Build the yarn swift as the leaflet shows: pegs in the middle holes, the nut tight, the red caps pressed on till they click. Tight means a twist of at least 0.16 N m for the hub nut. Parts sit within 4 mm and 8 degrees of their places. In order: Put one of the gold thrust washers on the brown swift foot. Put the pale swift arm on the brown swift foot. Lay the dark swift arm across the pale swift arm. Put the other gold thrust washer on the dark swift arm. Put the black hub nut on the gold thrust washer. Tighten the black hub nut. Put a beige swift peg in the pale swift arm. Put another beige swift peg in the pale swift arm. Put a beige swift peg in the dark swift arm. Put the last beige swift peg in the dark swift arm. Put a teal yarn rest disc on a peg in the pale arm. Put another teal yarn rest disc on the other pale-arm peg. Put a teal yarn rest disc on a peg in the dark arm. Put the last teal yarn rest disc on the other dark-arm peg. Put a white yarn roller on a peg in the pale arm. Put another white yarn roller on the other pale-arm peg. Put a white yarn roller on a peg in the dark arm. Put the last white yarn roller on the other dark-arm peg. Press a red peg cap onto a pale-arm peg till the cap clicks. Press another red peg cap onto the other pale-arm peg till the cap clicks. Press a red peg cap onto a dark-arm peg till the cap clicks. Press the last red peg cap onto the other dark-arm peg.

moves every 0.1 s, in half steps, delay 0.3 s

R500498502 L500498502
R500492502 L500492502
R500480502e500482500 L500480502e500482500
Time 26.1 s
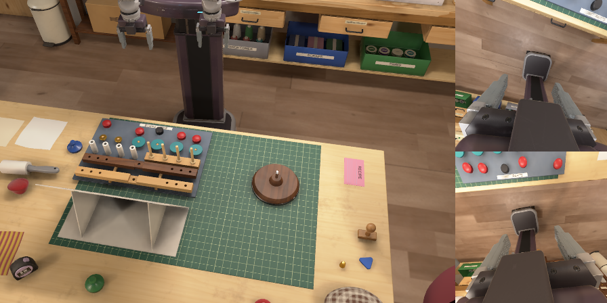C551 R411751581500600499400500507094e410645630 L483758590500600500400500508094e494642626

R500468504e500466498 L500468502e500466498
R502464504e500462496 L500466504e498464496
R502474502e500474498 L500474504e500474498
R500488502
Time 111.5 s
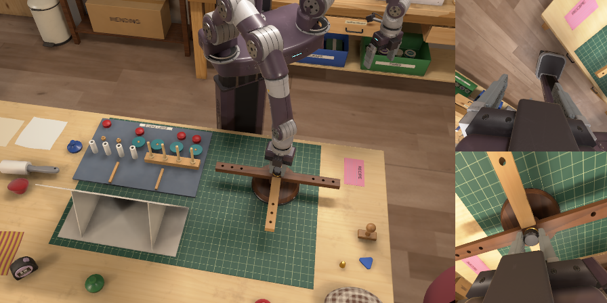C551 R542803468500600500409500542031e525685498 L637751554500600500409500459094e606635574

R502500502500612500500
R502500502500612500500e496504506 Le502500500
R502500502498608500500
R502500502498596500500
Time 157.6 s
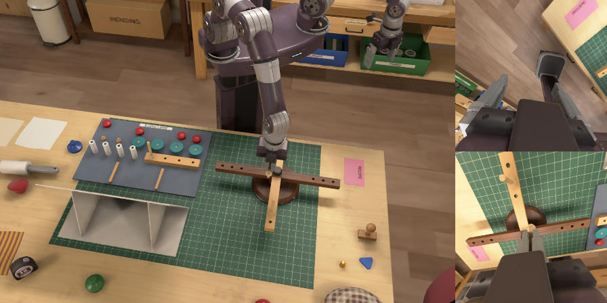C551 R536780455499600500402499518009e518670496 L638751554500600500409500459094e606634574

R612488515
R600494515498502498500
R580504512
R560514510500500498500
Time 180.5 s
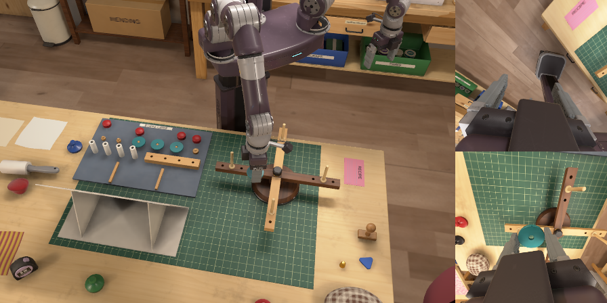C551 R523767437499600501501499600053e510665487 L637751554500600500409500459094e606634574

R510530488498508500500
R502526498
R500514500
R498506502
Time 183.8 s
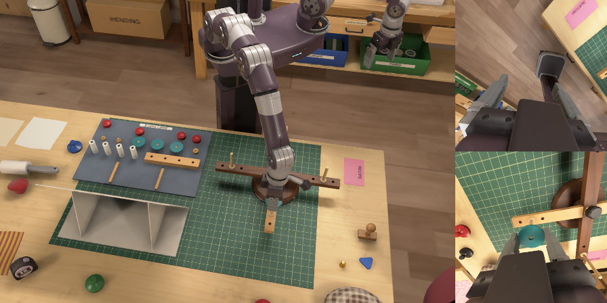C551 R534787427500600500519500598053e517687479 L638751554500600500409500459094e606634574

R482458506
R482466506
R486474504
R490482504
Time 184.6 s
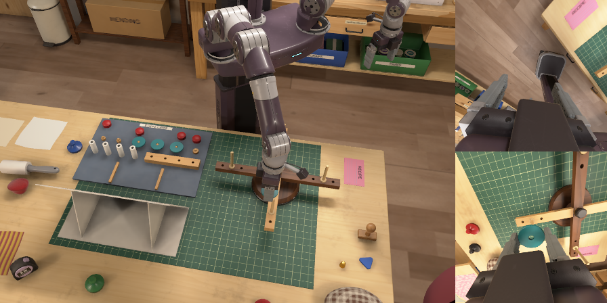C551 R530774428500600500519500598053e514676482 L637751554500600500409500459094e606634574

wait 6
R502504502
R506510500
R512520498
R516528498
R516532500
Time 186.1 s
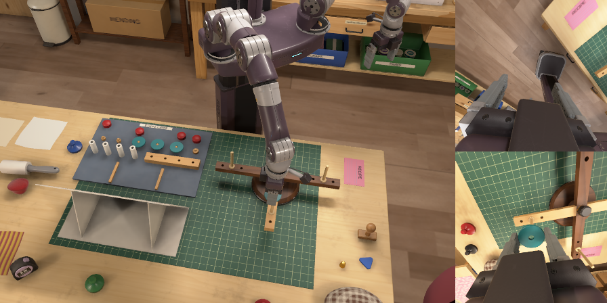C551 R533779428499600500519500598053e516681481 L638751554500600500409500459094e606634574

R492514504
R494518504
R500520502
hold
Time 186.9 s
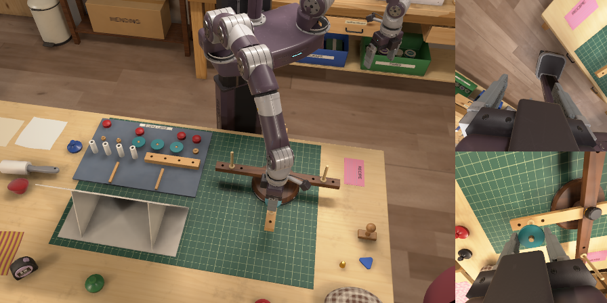C551 R534788428500600500519500598053e517687479 L637751554500600500409500459094e606634574

R498504500
R500514500
R500528502
R498540504
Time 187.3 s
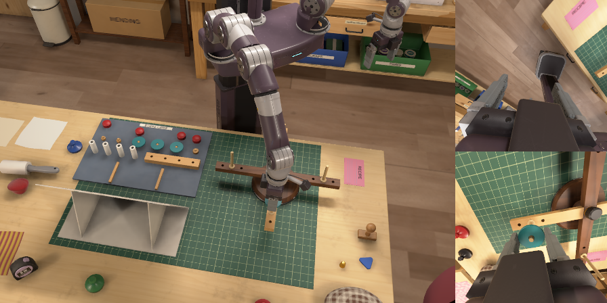C551 R534788428500600500519500598053e517687479 L637751555500600500409500459094e606634574

R498544502
R498546502
R498538502498500498500
R498528502
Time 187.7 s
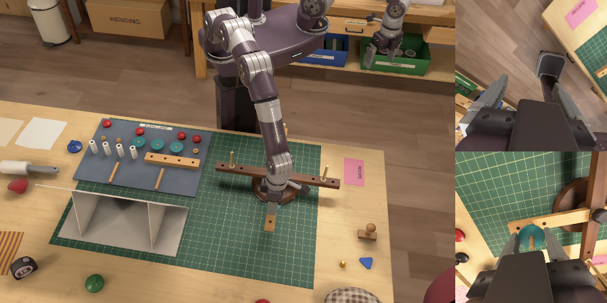C551 R534795428499600500519500598053e517692478 L638751554500600500409500459094e606634574

R500516502
R500512502500500500516
hold
R498500502
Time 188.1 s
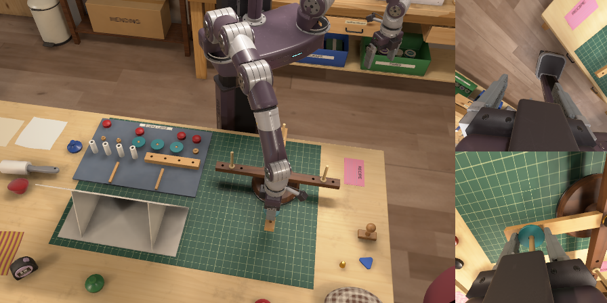C551 R534803428500600500519500598053e518699477 L637751554500600500409500459094e606634574

hold
hold
R498490502
R498478502
R500460502
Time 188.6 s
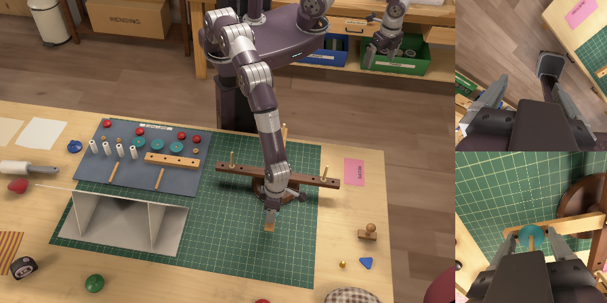C551 R534804428500600500519500598069e518701477 L637751554500600500409500459094e606634574

R500444502
R498428504
R494418506500498500500
R482422518502490500500
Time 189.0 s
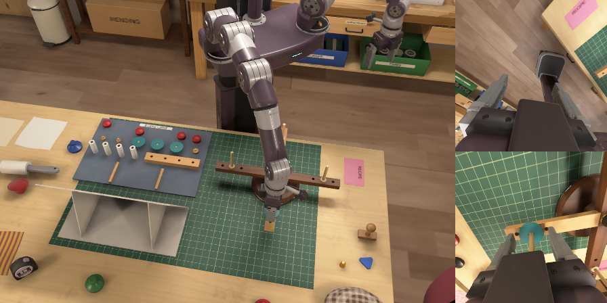C551 R534800428500600500519500598069e517697477 L637751554500600500409500459094e606634574

R465436533502482500500
R445458553502472500500
R426476570502464500500
R412490582502456500500
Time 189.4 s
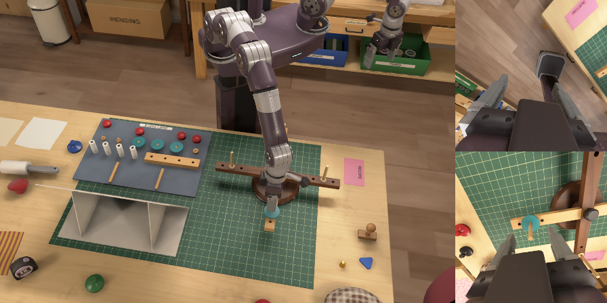C551 R532784429500600499516501599069e516682480 L638751554500600500409500459094e606634574

R406500590502452500500
R404506593502450500500
R404506593502450502500
R402506593500450502500
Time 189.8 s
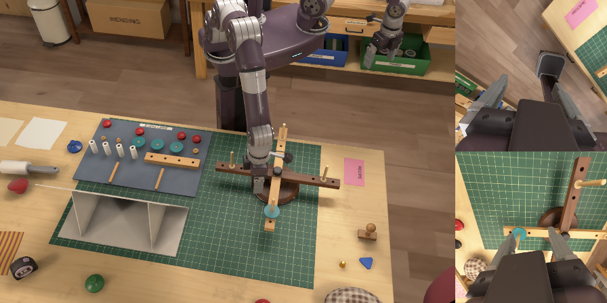C551 R518778442501600499491501600069e508668487 L637751554500600500409500459094e606634574

R404506593502450500500
R404506593502450500500
R404506591502452502500
R404506591502452502500
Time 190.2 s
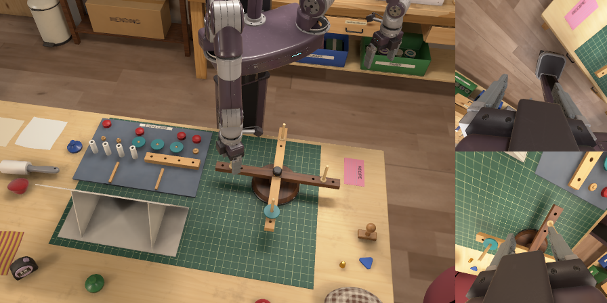C551 R495780464501600499451501587069e492659494 L637751554500600500409500459094e606634574

R406504592502450500500
R406504594500450500500
R406508594500450502500
R410520590500454502500
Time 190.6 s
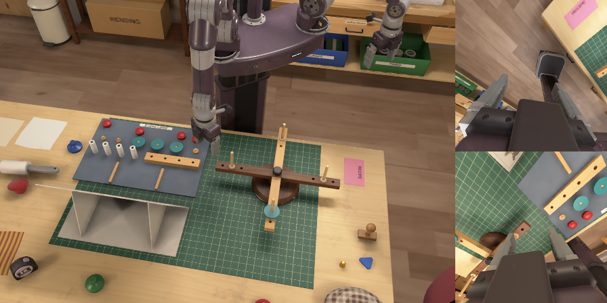C551 R477781481501600499426501568069e481657499 L637751554500600500409500459094e606634574

R420534580502458500500e405528526
R436552558500466498500e412548518 Le500498498
R449564537500476500500e434564514
R469568523500486504500
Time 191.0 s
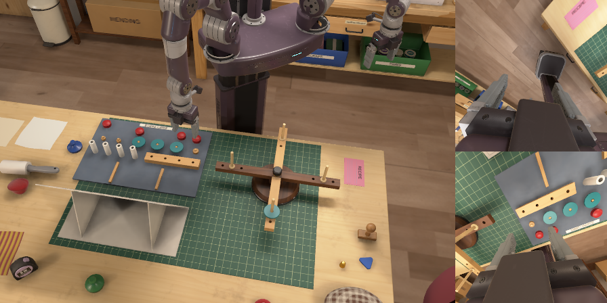C551 R457784500500600499407500537069e462657507 L637751555500600500409500459094e606634574

R488566514500492504500
R496552506
R500540504
R500526502
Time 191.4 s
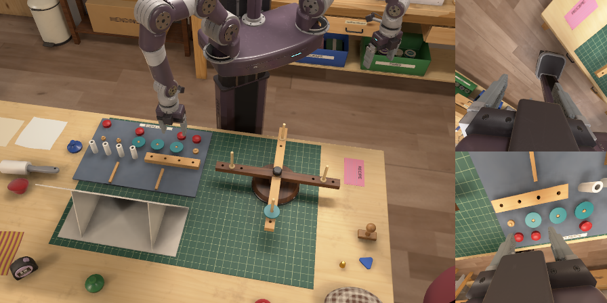C551 R446797510501600500402501519069e446670510 L637751555500600500409500459094e606635574

R500516500
R502506500500500500500
hold
hold
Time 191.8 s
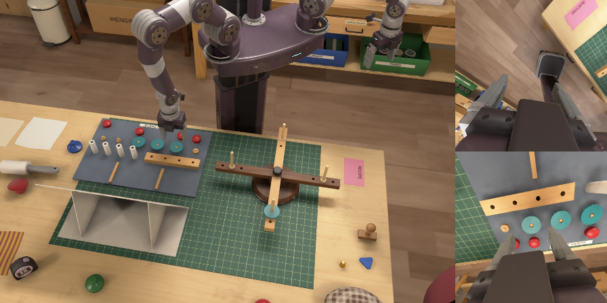C551 R446807510500600500401500517069e442680508 L637751554500600500409500459094e606635574

hold
R500500502
hold
R500508502
R500518502
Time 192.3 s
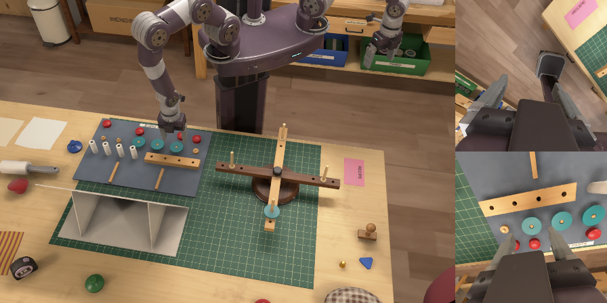C551 R446808510500600500401500517069e442681507 L637751555500600500409500459094e606635574

R500532504
R500544504
R500544504
R500536502
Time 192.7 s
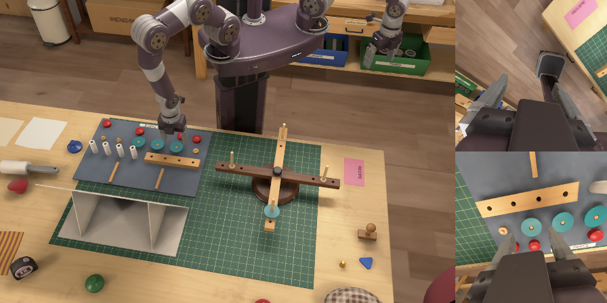C551 R446811511500600500401500517069e442683507 L637751555500600500409500459094e606635574

R502526502
R502516502500500500493
hold
R500500502500500500493
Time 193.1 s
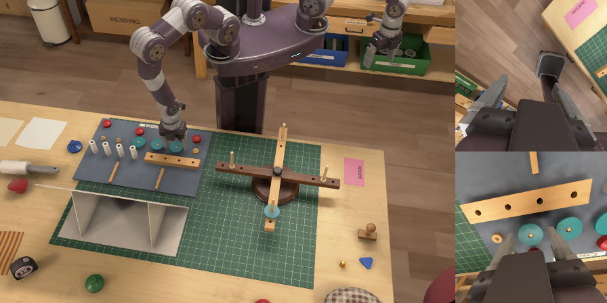C551 R445820511500600500402500517069e440693506 L637751554500600500409500459094e606635574

R500498500500500500493
R500498500500500500493
R502498500500500502493
R502498502
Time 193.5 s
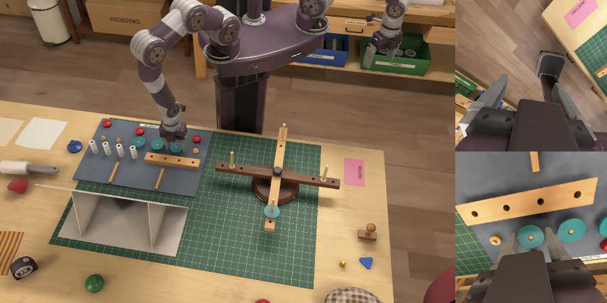C551 R445821511501600500402501517055e439695506 L637751554500600500409500459094e606635574

hold
R500498502500500498493
R500492502
R500482502
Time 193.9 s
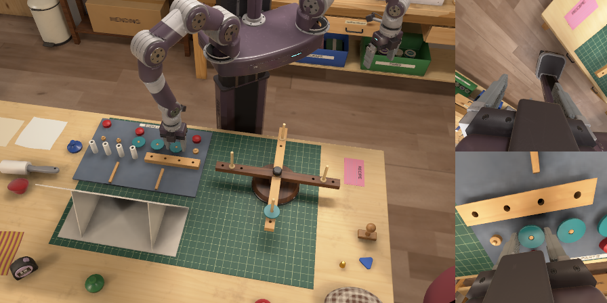C551 R446821511500600500402500517053e440695505 L637751554500600500409500459094e606635574

R502464500
R502446498
R508428496500504500500
R514414492500506500500
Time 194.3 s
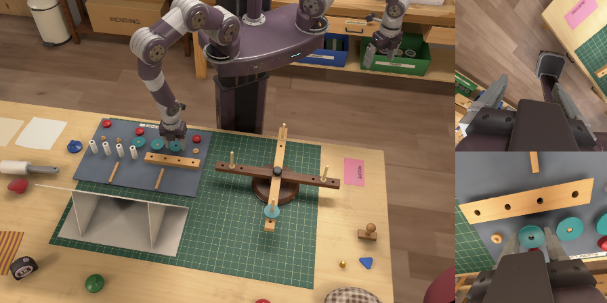C551 R445819511501600500402501517053e440693506 L637751554500600500409500459094e606635574

R527404481500512500500
R541404467500520500500
R561420450500528498500
R578440438500536498500
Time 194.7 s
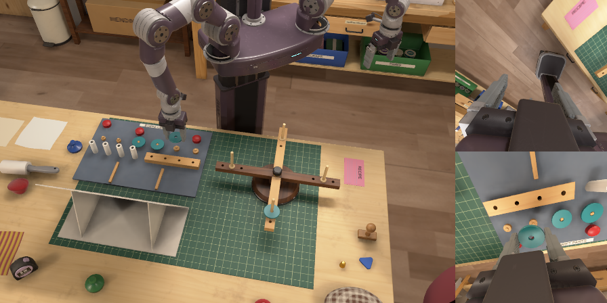C551 R448802509500600500402500521053e444678507 L637751555500600500409500459094e606635574

R590458434500542498500
R596470436500546500500e591472452 Le500500500
R601474447500548500500e591476458
R607472457500550500500e598478487
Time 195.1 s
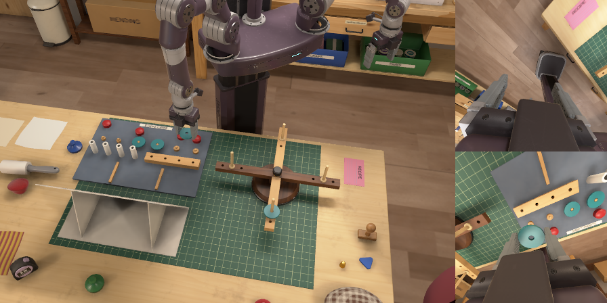C551 R462786497499600500409500543053e463661504 L637751555500600500409500459094e606635574

R613466465500554498500e602474517
R617460479500556500500e601474531
R620462499500554500500
R620464517500554500500
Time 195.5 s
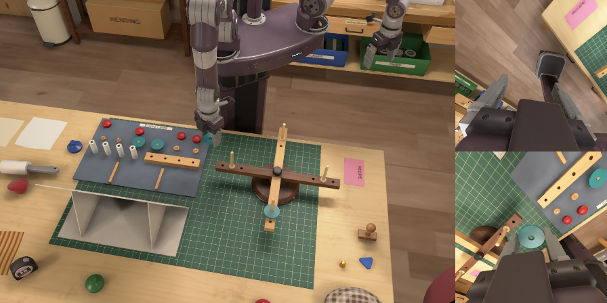C551 R485781486500600500431500572053e483655495 L637751554500600500409500459094e606634574

R615468535500552498500
R611470549500552498500
R604472561500548498500
R598474567500544498500
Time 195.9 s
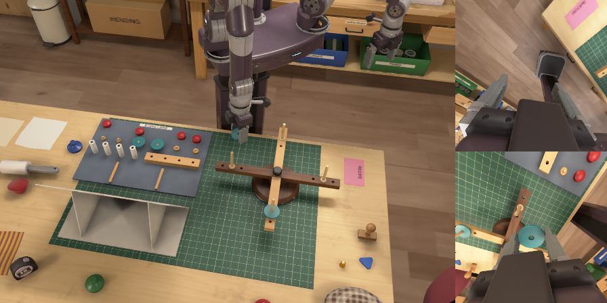C551 R510773487499600500465500594053e504649502 L638751555500600500409500459094e606634574

R586482566502540498500
R574490560502534496500
R557502550502528496500
R543512535502522498500
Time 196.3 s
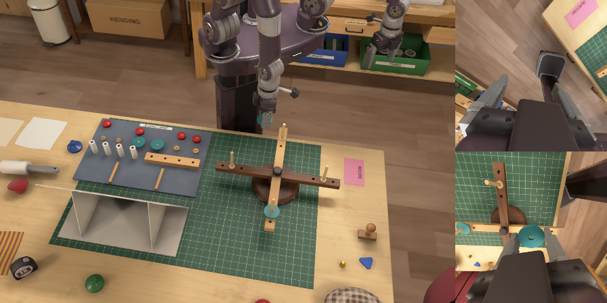C551 R533768500499600499499501600053e519644515 L638751555500600500409500459094e606634574

R525522521
R510528510500506498500
R502524504
R498514502
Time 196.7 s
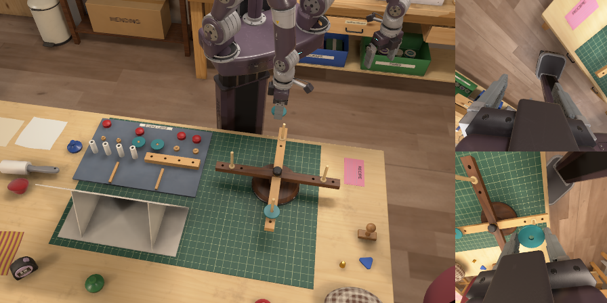C551 R544769509499600500517500599053e527645522 L638751555500600500409500459094e606634574

hold
hold
hold
hold
